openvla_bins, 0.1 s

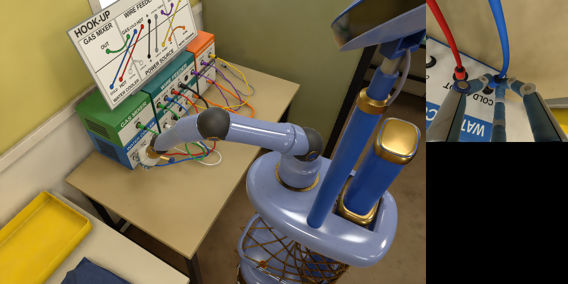R -302 85 1311, -44 30 85, -55 65 -52, 9, tips 0 -17 149, 6 9 146, -4 9 146. Base. Camera 1911, -4 -64 -76

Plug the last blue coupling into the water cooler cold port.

128 128 128 128 128 128 75 128 128 128 128 127 128 128 128 128 128 128 128
